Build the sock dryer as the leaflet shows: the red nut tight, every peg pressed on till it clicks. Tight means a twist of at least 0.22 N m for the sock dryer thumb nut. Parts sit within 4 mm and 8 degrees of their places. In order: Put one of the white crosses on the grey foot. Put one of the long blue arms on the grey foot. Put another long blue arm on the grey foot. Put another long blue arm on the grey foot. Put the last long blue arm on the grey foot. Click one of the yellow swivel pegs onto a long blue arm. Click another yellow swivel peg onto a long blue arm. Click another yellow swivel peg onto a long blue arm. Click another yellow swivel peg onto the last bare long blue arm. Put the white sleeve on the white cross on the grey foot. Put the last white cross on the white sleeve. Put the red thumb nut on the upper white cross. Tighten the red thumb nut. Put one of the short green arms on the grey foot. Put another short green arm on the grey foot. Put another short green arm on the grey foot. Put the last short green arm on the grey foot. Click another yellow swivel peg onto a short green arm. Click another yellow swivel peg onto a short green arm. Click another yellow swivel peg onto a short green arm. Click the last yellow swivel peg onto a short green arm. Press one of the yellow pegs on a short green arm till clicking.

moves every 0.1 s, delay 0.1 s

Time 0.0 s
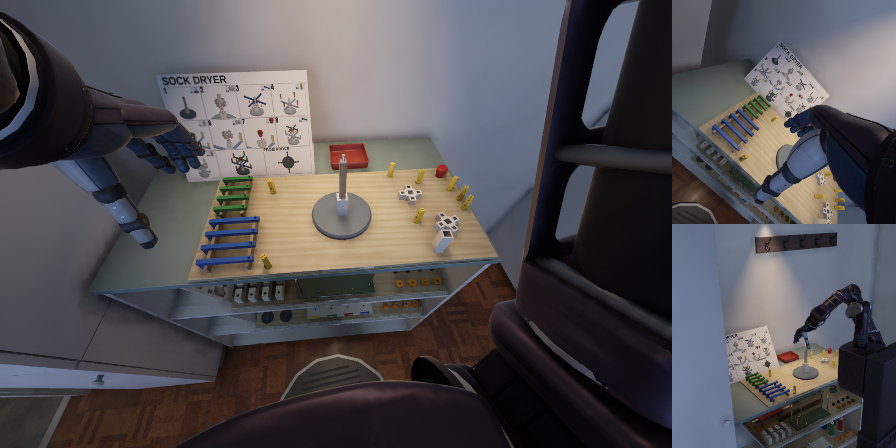C554 R457541288500600500480500598080t513490603i518589604m503590605r489590602l476588586e528484281

hold
R499500499499501501500
R500502499496503503500
R500504499490507507500e507502506
R501505498482513511500e513503509
R500504497474520517500e518505512
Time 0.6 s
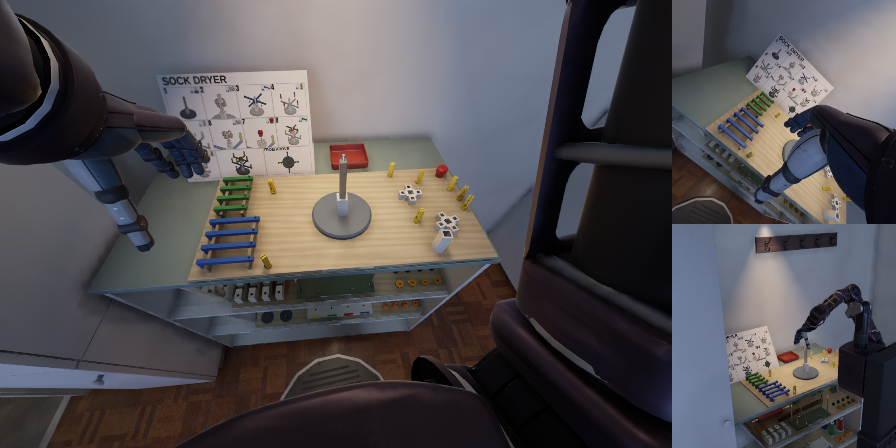C554 R457543287488598483492516598080t513490603i518589604m503590605r489590602l476588586e530485284

R499503496466528521500e523508516
R497499498459535524500e529512519
R495492502452543526500e533515521
R493484509445550527500e538519522
R494476521437557527500e541523522
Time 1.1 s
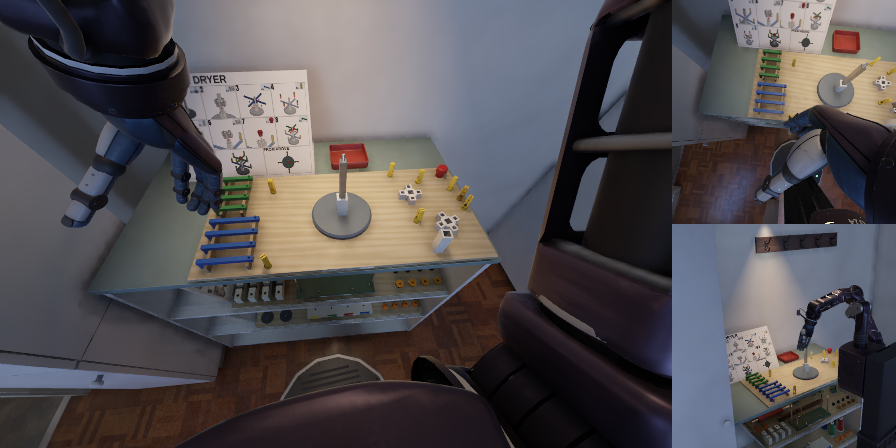C554 R453537287426549453526584547080t513490603i518589604m503590605r489590602l476588586e545491293

R497471537430562526500e545527521
R504470557422567525500e548531519
R516475576416568523500e549535515
R530486591411567522500e549538511
R546502600408565523500e548540506
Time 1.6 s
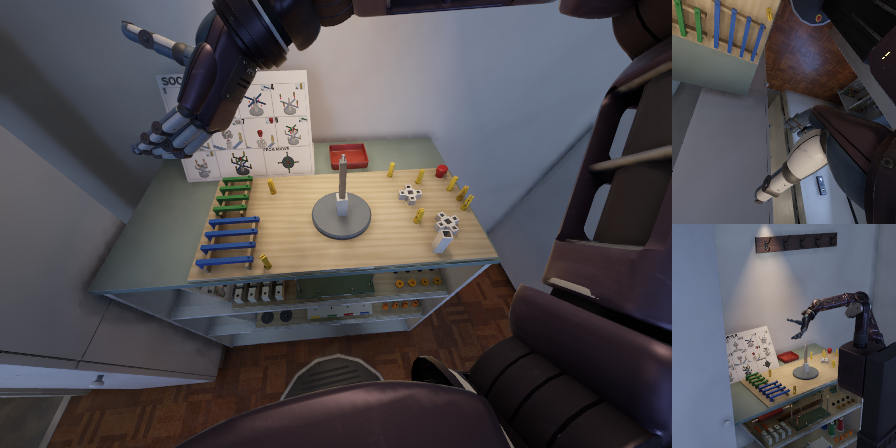C554 R458524319405498531474563427080t513490603i518589604m503590605r489590602l476588586e567507301

R562523601407563525500e547540501
R576544596406562527500
R585562581410559529500
R588574562416557529500
R588582541423554529500
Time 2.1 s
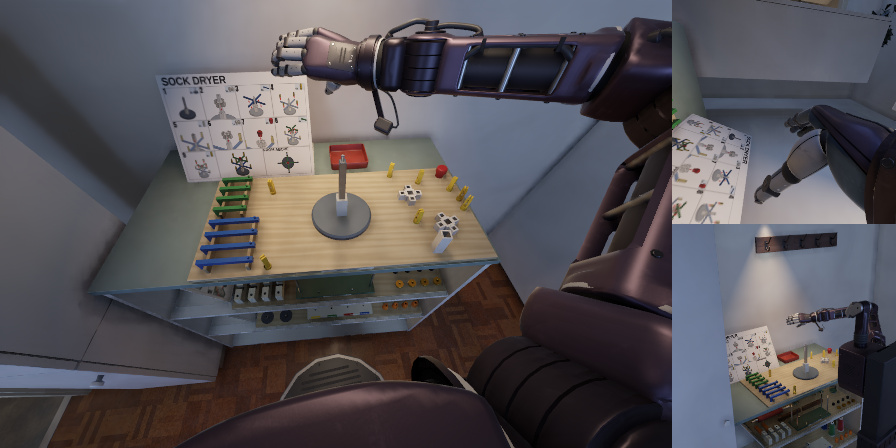C554 R501554366459570558423439518080t513490603i518589604m503590605r489590602l476588586e588526299

R582583522430551528500e530530482
R574580505439547525500e526526481
R563570494447542521500
R551561486456536517500
R539548484466529513500
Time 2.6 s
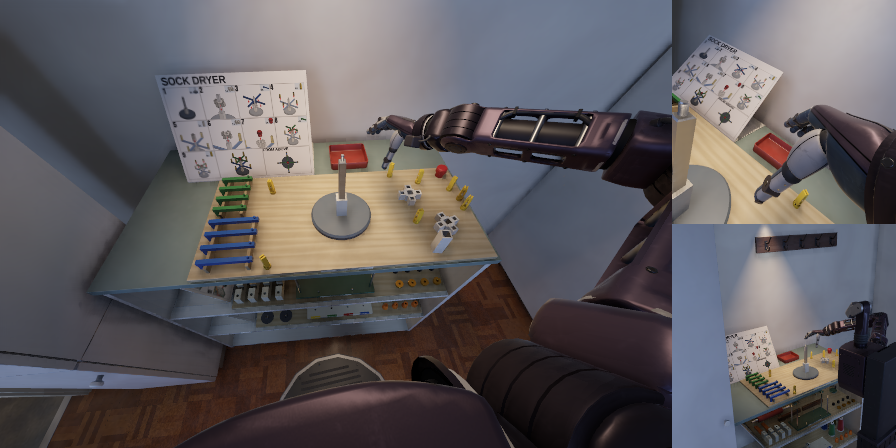C554 R533590365452587510489482598080t513490603i518589604m503590605r489590602l476588586e600539290

R526533485476521509500
R515519490486513505500
R505508495494505502500
R500501498498501500500
hold
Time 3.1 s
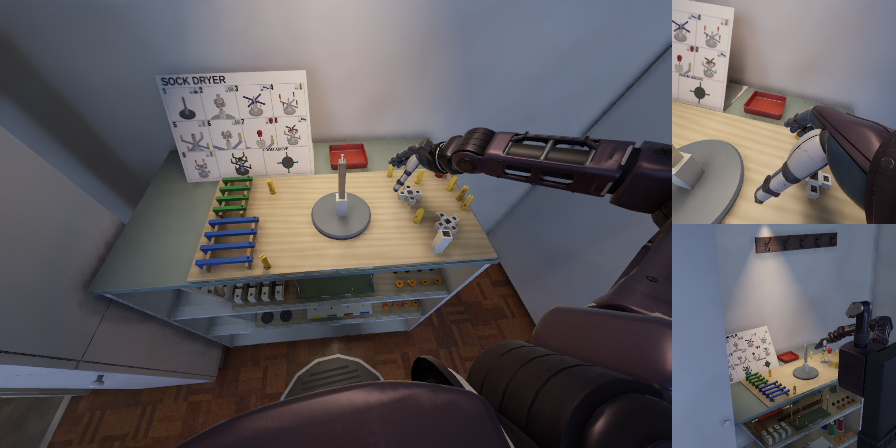C554 R539597362447584503505500600080t513490603i518589604m503590605r489590602l476588586e603542287

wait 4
R498499499
hold
hold
hold
R500501500497499500500
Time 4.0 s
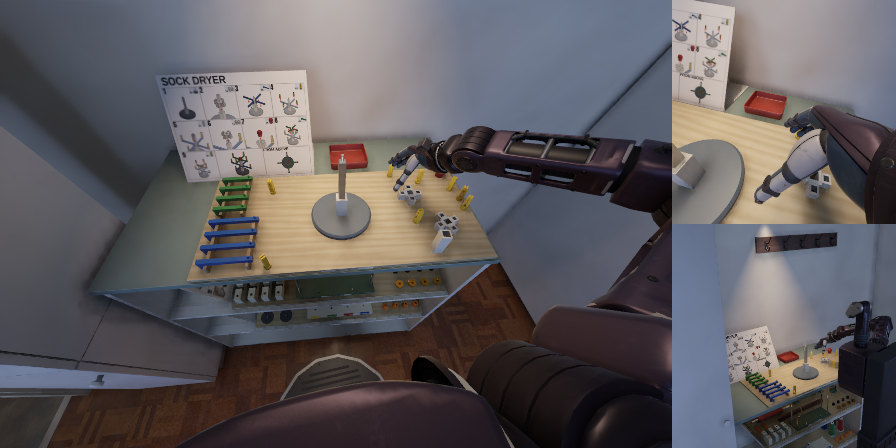C554 R539597362447585503505500600080t513490603i518589604m503590605r489590602l476588586e603542287

R503501502493498500500
R509503506488495500500e495501507
R515506509485493500500e494510510
R523511511489492501500e495513509
R529515512497493501500e499514503
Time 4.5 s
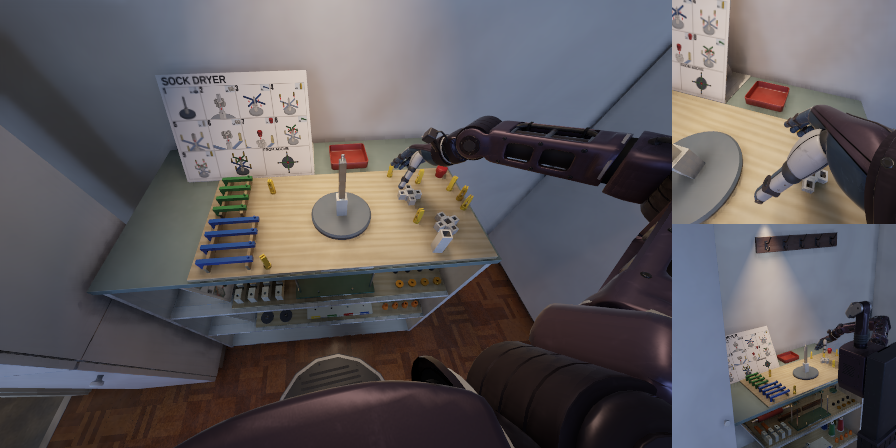C554 R543599364447584484498517598080t513490603i518589604m503590605r489590602l476588586e600544291

R531517511507496500500
R528517509514499500500
R519512505515500500500
R511508502511501500500
R503503500506501500500
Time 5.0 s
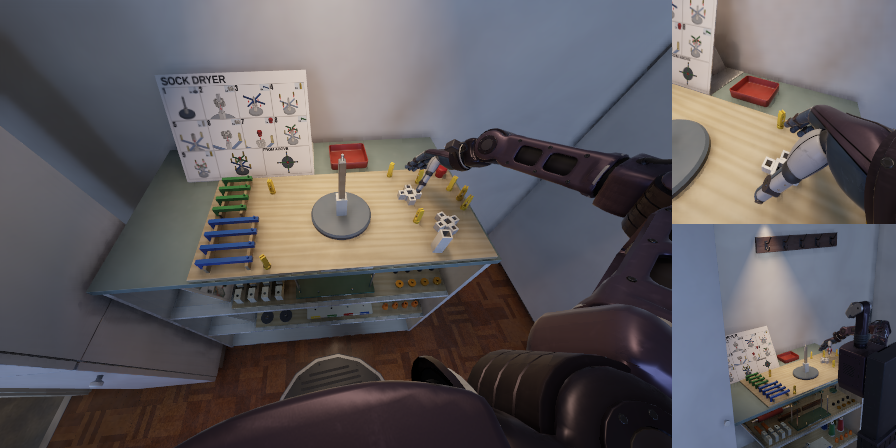C554 R556607369447585495493502600080t513490603i518589604m503590605r489590602l476588586e603550288

R500501500
hold
hold
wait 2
Ri501500500r500493501l500499501
Rm501500500r500468497l501483506
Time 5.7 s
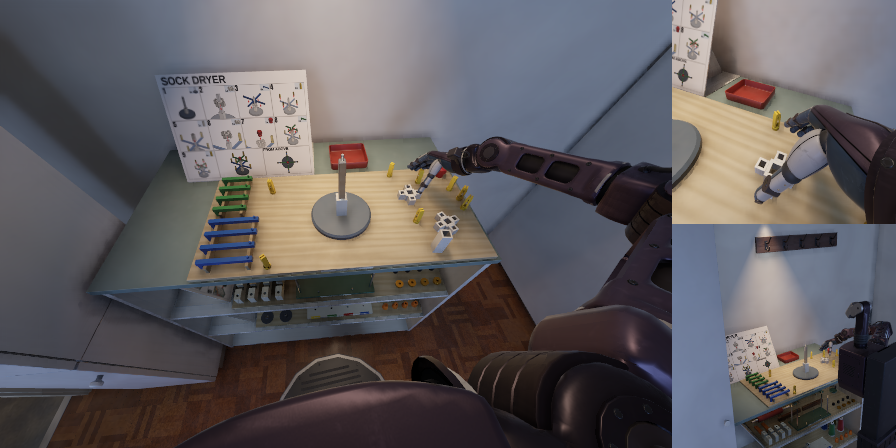C554 R557607370447585497494500600080t513490603i518589604m503590605r490585603l476587586e603551287

Ri502500500m502500500r501447476l505456499
Rr502455458l506448476
Rr501477461l504465460
Rl501489469
Rr500500494l500501486
